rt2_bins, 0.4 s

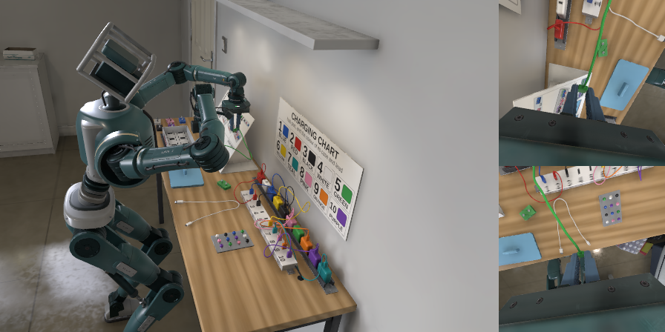R 319 -140 292, 3 -5 -100, 1 -100 5, 11. L 512 148 243, 0 0 -100, -100 -1 0, 16. Base. Camera 57 -1317 910, 30 82 -49, 95 -31 6

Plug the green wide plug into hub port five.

0 128 128 128 128 128 128 255 128 128 128 128 128 128 255 129 101 128
